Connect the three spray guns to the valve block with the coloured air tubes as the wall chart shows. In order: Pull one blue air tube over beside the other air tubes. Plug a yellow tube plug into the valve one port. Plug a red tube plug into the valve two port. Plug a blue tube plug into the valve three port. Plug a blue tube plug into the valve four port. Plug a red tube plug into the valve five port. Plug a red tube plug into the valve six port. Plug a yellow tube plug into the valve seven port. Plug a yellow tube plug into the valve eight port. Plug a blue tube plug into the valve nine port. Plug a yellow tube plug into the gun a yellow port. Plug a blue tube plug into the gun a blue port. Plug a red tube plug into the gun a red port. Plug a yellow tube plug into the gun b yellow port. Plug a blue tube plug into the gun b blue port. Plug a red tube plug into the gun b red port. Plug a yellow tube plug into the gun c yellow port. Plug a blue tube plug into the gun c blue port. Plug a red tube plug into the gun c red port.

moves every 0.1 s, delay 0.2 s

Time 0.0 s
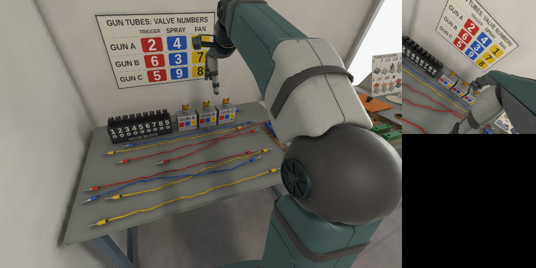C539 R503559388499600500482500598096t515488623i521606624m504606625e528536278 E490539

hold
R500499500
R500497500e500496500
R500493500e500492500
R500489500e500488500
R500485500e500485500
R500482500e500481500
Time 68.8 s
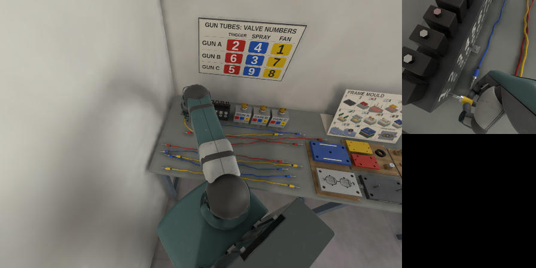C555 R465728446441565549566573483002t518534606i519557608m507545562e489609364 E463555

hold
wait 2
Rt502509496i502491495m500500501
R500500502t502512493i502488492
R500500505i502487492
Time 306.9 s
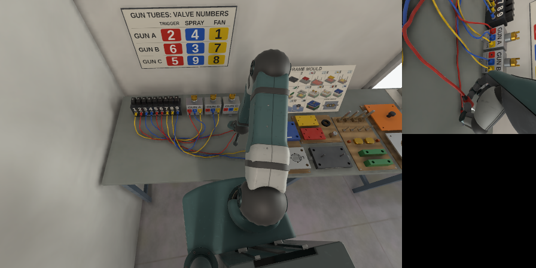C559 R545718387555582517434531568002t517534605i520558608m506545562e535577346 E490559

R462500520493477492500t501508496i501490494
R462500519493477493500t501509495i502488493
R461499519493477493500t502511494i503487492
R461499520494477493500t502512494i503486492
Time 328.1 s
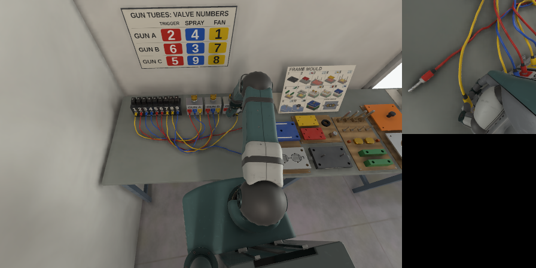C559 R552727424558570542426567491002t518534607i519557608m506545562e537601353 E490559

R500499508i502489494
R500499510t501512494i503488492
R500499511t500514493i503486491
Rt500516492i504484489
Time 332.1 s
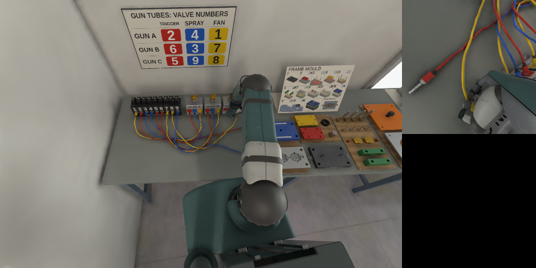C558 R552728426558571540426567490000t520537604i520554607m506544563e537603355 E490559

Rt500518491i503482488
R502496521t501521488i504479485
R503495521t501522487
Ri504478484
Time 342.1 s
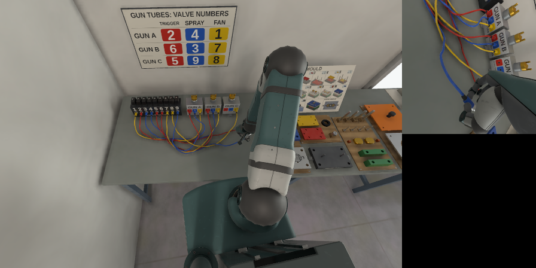C559 R555718375547587487450539577001t517534606i520557608m507545563e544574343 E490559

R486499528492478496500
R486499528492478496500
R486499529492478497500
R487500529492478497500
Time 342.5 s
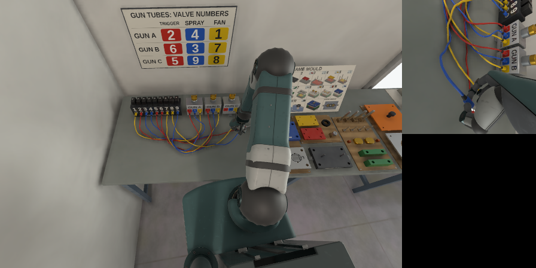C559 R550717387556583493431550552001t517534606i520557608m507545563e539577346 E490559

R487500529492477497500
R487500529492477498500
R488502531492478498500t504514492
R490505532493478499500
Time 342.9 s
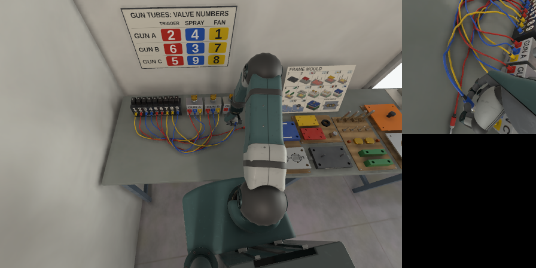C559 R545717399560580503422558521001t517534606i520557608m507545563e534584349 E490559

R497514530494482499500
R504522527495488500500
R507522520497493500500
R507516514499496500500
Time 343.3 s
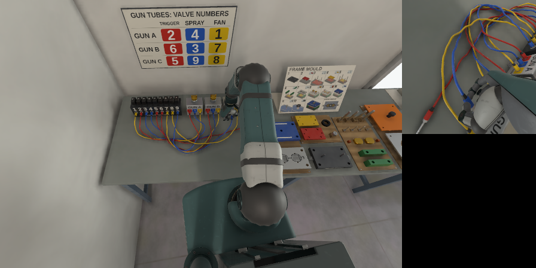C559 R543721412560579511421561493001t519534606i520557608m507545563e533599353 E490559

R504508507
hold
hold
hold
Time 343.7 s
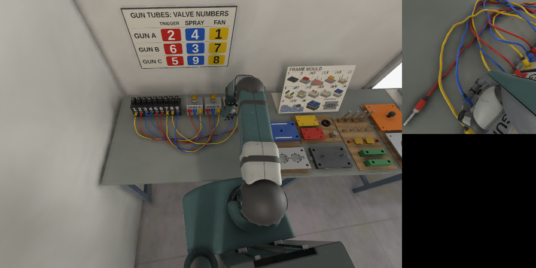C559 R545727417559580512421561487001t520534606i520557608m507545563e533607354 E490559

hold
R500500503502496500500
R499500505504493500500
R499500506504492500500
R499500508504492499500
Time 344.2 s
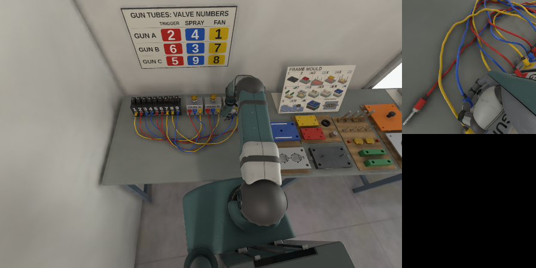C559 R545727418559579516422561486001t520534606i520557608m507545563e533606354 E490559

R499500510
R500500510
R500500506
hold
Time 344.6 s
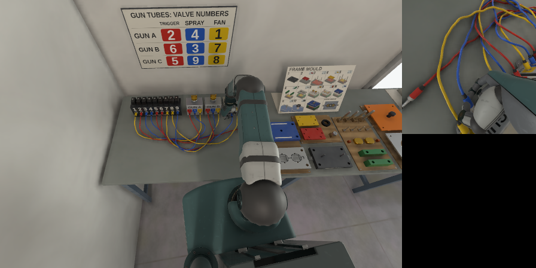C559 R544727422558578524424562482001t520534606i520557608m507545563e533607354 E490559

hold
hold
hold
Rt501517491i502484490
R500500501t502521488i503481487
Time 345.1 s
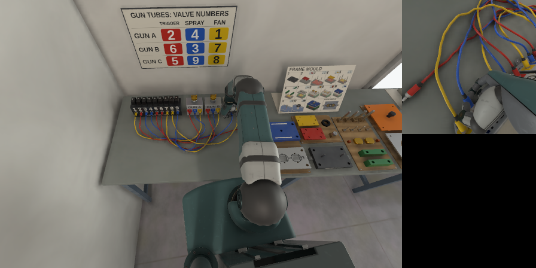C559 R544727423558578524424562482001t520534606i520557608m507545563e533608354 E490559

R500500505t502522487i503480486
R500499509
R501499511
R501499512i504479486
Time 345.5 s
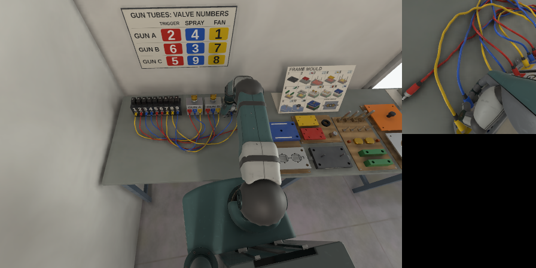C559 R544727424558578524424562482001t520535606i519557608m507545563e533609355 E490559

R500499510
R500500505
hold
hold
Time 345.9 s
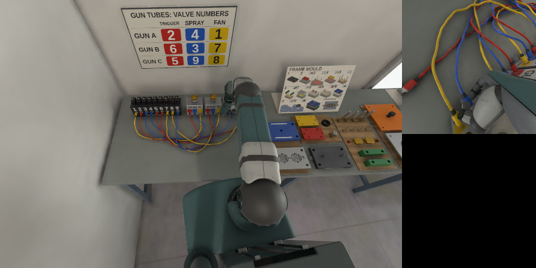C559 R544727427558578524424562482000t521535606i519557608m507545563e533612355 E490559

R500499502t500511494i502488493
R500499501t500501500i500499500
Rt500498500i499502500
R500500500t500496500i499503500
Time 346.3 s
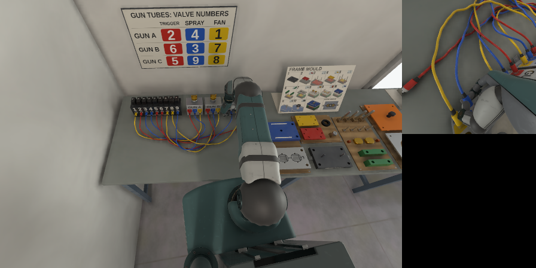C559 R544727427558578524424562482001t521535606i520558608m507545563e533611355 E490559

R500501496503501500500
R501501490505502500500t500498500
R501500487506503500500t500501500i500502500m500500501
R500499487506503500500t498501500m500499505
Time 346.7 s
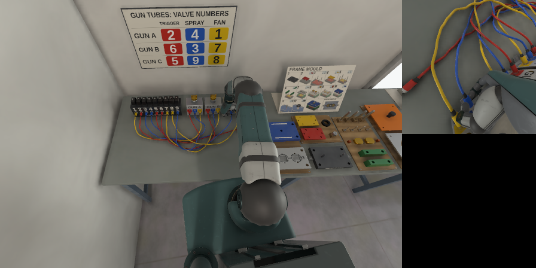C559 R544727425558577526423563486006t521531606i519560608m507545563e533608354 E490559

R500499492505501500500m500499506
R499500497502500500500t498500500m500499507
Rt498500500i499500499m500500506
Rt498505500i500494499m500500505
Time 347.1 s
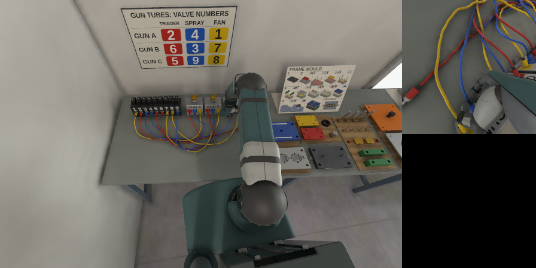C559 R544727421559575530423563491005t519532606i519562608m507543569e533602354 E490559

R501499500i500495500
Ri501495500
R500500500i501495500
Rt500498500i500499500
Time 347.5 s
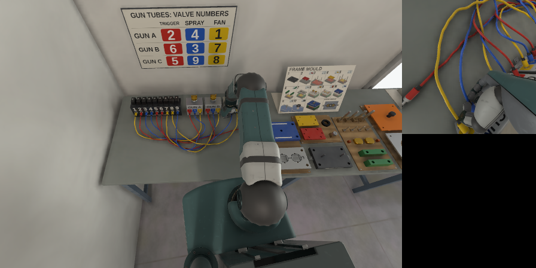C559 R544727421559575530423563491000t517536606i518558608m507543574e533602354 E490559

Rt501504497i501493496m500500499
Rt502512493i503487492m500500497
Rt502517490i503483489
Rm500500497
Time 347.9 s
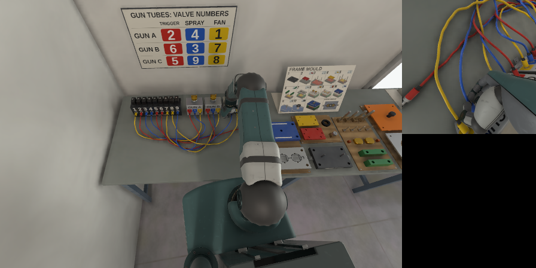C559 R544727422559575530423563491000t518537606i519555607m507543572e533602354 E490559

Ri503485490m500500497
R501500501m500500497
R502500506i503484490m500500497
R502500511t502516491m500500497
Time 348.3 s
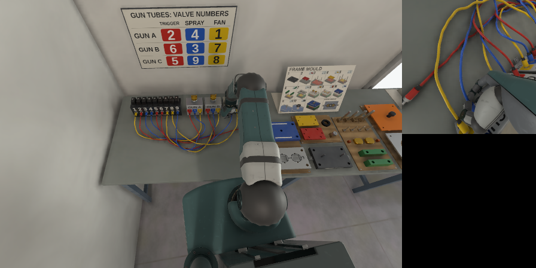C559 R544727422559575530423563491000t518537605i520554607m507543569e533602354 E490559

R502499515
R502498518m500500497
R501498519
R500497521
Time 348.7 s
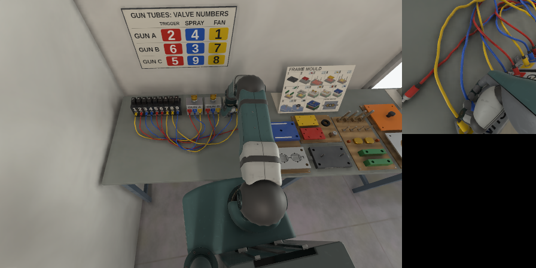C558 R545727424559576529423563490000t520538605i519554607m507543565e533605355 E490559

R500497521m500501499
R501497521
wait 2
R501496521t500520488i504481487
R501495522t500521487i504480486m500501499
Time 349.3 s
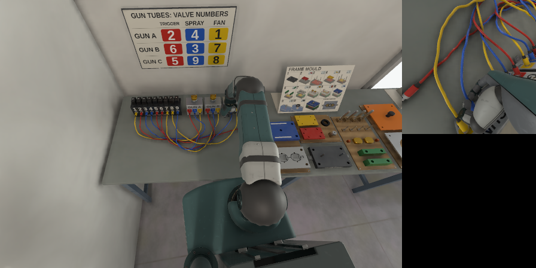C558 R544728425558576529423563490000t521537604i519554606m507544563e533606356 E490559

hold
Ri505479484
R502499513
R501500513
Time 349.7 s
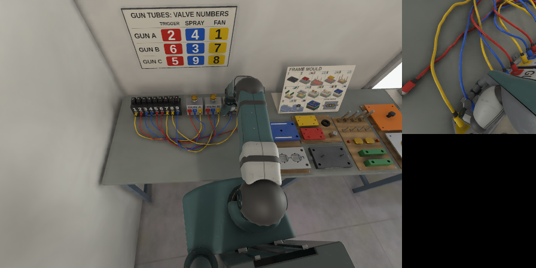C559 R544727426559576529423563490000t520538604i519554607m507545562e533607355 E490559

R501501514
hold
R502499514
R502498514
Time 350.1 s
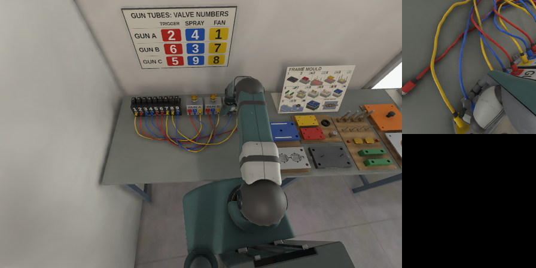C558 R544727427558576529423563490000t520538604i519554606m507545562e533608356 E490559

hold
R501498514
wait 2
R501498515
hold
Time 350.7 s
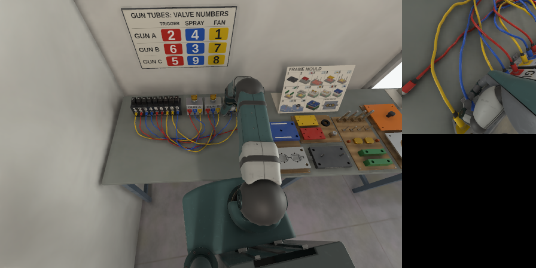C558 R544727427558576529423563490000t520538604i519554607m507545562e533608356 E490559

R501498512
R499498506
R499499501
R498499497
R498499496
Rt501522486i505479484
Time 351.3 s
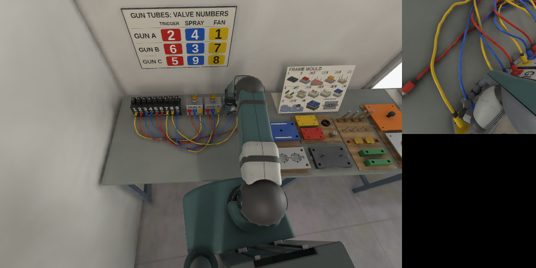C559 R544727425558575530423563491000t520538605i519554607m507545562e533605354 E490559

hold
R499500498
Rt502522485i505478483
R499500499t501516491i504485489m500499503
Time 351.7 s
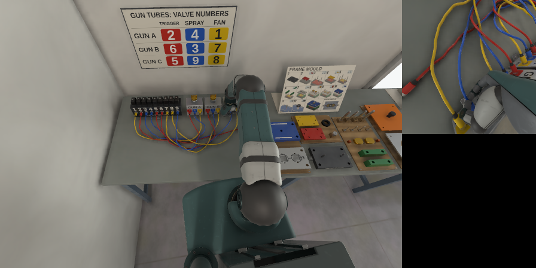C559 R544727425559575530423563491000t519538605i519554608m507545562e533605354 E490559

R500500501t499502497i501500496m500499506
Rt498492502i499511499m499499509
R499499500t498490501i499512500m499499505
R494492495t498489502i498511501m500500502
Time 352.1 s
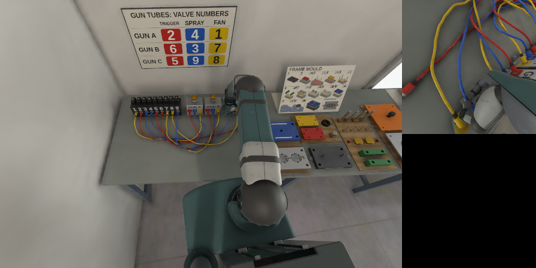C559 R544727425559575530423563491000t519536605i519557607m507544568e533605354 E490559

R491484489502501500500t499495500i499504500m500500502
R491475480505507502500t500499500m500500504
R495472474507515503500i500499500
R502479477510521505500
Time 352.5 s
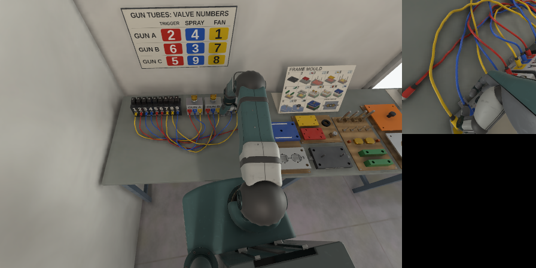C559 R541721421559575530422563496013t517527607i517567607m506544572e531595352 E490559

R508490485511524507500
R512498491511526508500
R513501494511526508500
R514502494512525509500
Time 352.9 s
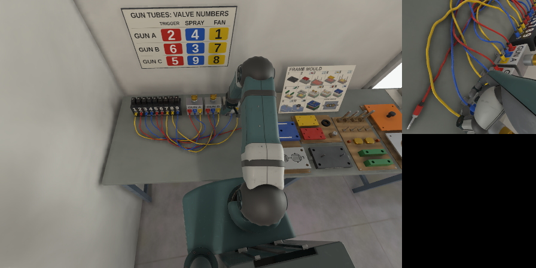C559 R543715413561576522422553531012t517527607i517566608m506543574e533584349 E490559

R514502494513524510500
R514502494513524510500
R514503493512524511500
R514503493512523512500
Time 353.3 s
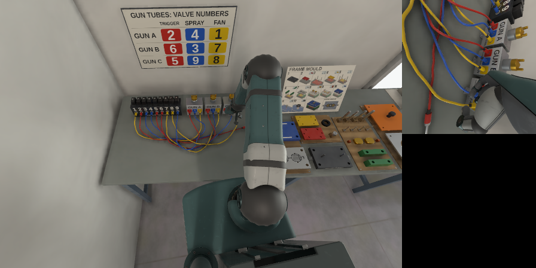C559 R549716411556581515433534566012t517527607i517566608m506543574e537583348 E490559

R517505492513523512500
R522511490512522511500
R528518487511521510500
R526518488508516507500
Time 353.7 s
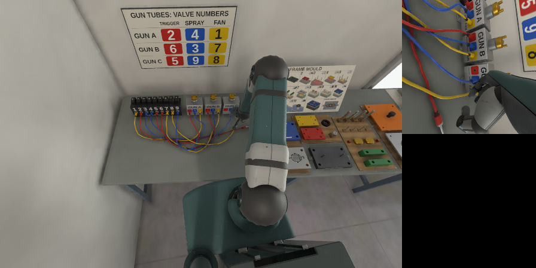C559 R556719407546588512456511589012t517527607i517566608m506543574e543585348 E490559

R520514491505510504500
R511508495502505502500
hold
hold
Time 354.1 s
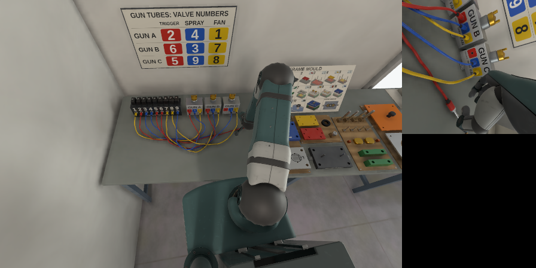C559 R563725403541590512471500596012t517527607i517566608m506543574e549590349 E490559

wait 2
R500508500
R501516499
R501522499
R500523499501500500500
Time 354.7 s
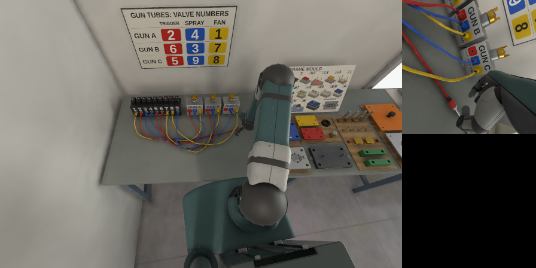C559 R564727403541590512471500596012t517527607i517566608m506543574e549593350 E490559

R500521500
R500516500
R500509500
hold
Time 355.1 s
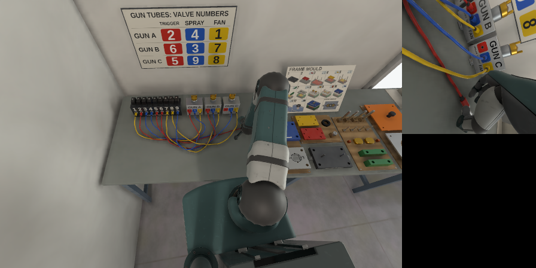C559 R564736403541590513471500596012t517527607i517566608m506543574e550602351 E490559

hold
Rt500505500i500495500
hold
hold
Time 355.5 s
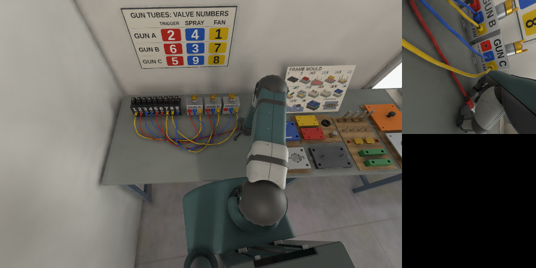C559 R564738403541590513471499596011t517528607i517565608m506543574e550602352 E490559

Ri500495500
Rt500501500
Rt500502500i500495500
Rt500501500i500499500
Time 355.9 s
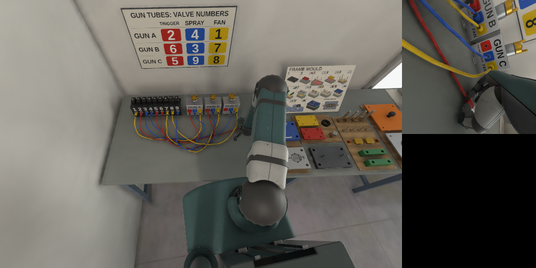C559 R564737403541590513471499596004t517532607i518560608m506543574e550602352 E490559

Rt501501498i501498498m500500499
Rt501505497i501495497m500500497
Rt501507496i501492496
Rt500504498i500496498m500500497
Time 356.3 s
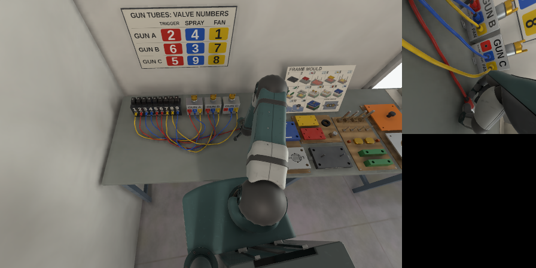C559 R564738403541590513471500596002t518533606i519558607m506544573e550602352 E490559

Rt500502499i500497499m500500497
Rm500500497
Rm500500497
R500500500m500500497
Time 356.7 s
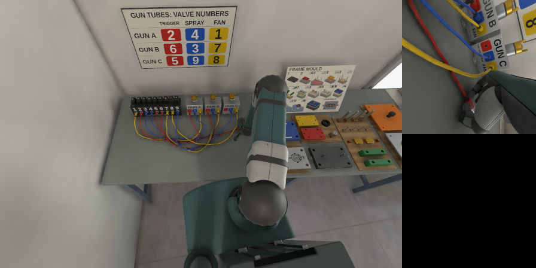C559 R564738403541590513471500596002t518534606i518558607m506544569e550602352 E490559

hold
Rm500500497
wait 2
R500491499499499500500t500504498i501494497m500501499
R499480497498498499500m500501499
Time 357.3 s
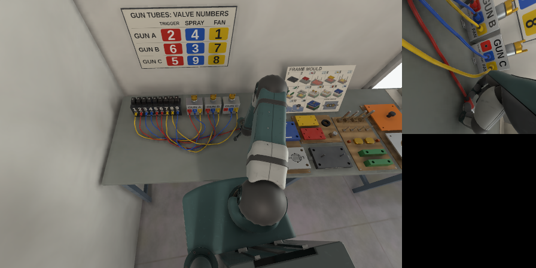C559 R564738403541590513471500596002t518534606i518558607m506544564e550602352 E490559

R498469490496494496500t500505498i501493497m500501499
R496464482494490493500
R492466479492486490500t500506498i501493497
R489472481490482489500t501508497i502491496
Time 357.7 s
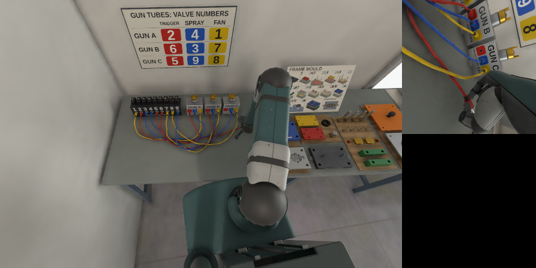C559 R563726399545588511464506593002t518534606i518558608m506545563e549590349 E490559

R485482486489480489500t501509496i502490495
R483490491490480490500t501511495i502489494
R482495492491480490500t501510495i502490494m500500499
R481497493491479491500t500505497i501494496
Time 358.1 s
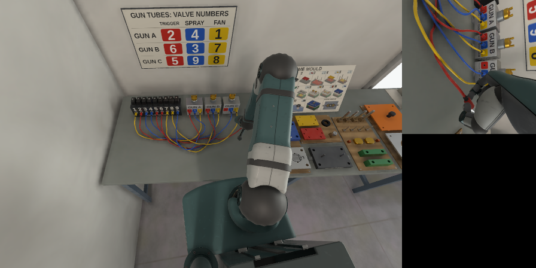C559 R558718393556582514443526578002t518534606i518557608m506545563e544579346 E490559

R481497494491479491500
R481497496491478491500t501505498
R481498502492478491500
R482499509492479492500
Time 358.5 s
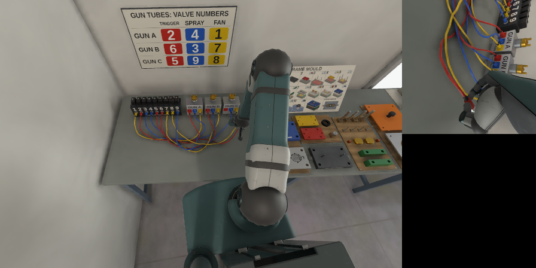C559 R550716390561576522427543553002t518534606i518558608m506545562e538576345 E490559

R482500516492479492500
R483500522492478492500t500507497i501492495
R483501525492478493500t500508496i502491494
R483502526492478493500t500510496i502490494
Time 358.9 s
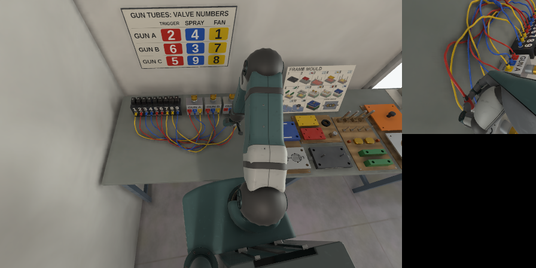C559 R543716397561572533421557523002t518534606i518558608m506545562e533577346 E490559

R483504528493478493500t501511495i502488493
R486507528493479494500t501512494i503487492
R494515528494483495500t501513493
R502522527496488496500
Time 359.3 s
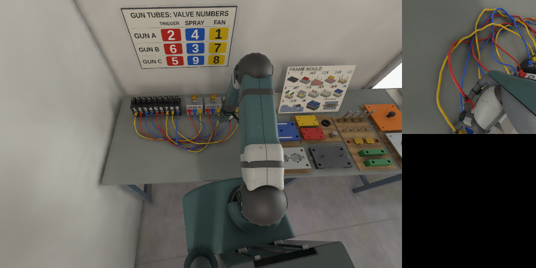C559 R537717409556570544425565492002t518534606i518557608m506545562e529583349 E490559

R506522521497493498500
R506516514
R504508506500499500500t501511495i503488493
Rt501506497i502492495
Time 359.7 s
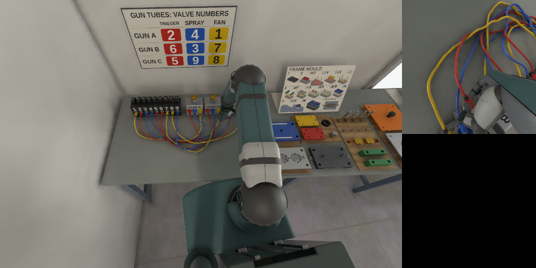C559 R538726418553571547429567479002t518534606i518557608m506545562e529596352 E490559

R500500500t500505498i501493496
hold
Rt500505498
hold
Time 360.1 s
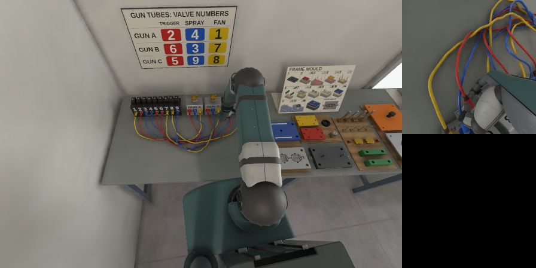C559 R538726418553570547429567480002t518534606i518557608m506545562e530596353 E490559

R500500502499499500500
R499500507498498500500
R498500509498499500500
R497500510499502501500
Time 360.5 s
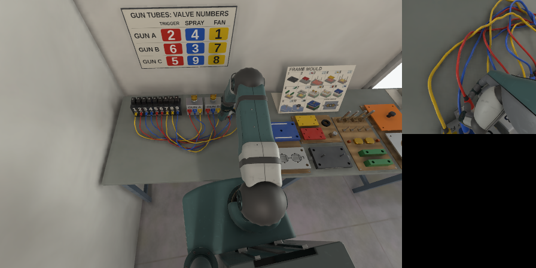C559 R538726419553571547429567478002t518534606i518557608m506545562e530597353 E490559

R497500508499506501500
R496500505500508502500
R497500503500507502500
Rt500507497i501493497
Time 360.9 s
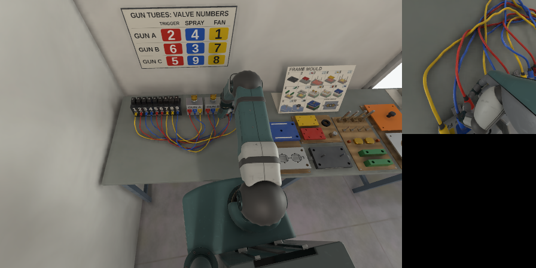C559 R537727422555572542427566482002t518534606i518557608m506545562e529600353 E490559

Rt501508496i502492496
Rt501510496i502490495
Rt501511495i502489494
Rt500507497i501493496
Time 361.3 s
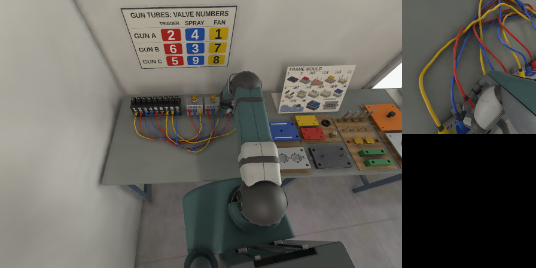C559 R536727423555573541426565484002t518534606i519557608m506545562e529600354 E490559

R498500500504499500500
R497500500509497500500t501509496i502491495
R497499499512496499500t500507497i501492496
R498499498513496499500t500509496i501491495
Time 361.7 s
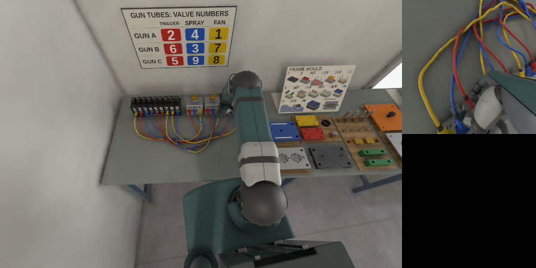C559 R536727423555570546426566486002t518534606i519557608m506545562e528599353 E490559

R498499499510497499500t500511495i502490494
Rt501512494i503488493
Rt501514492i503487492
R500500499t501515492i501486491
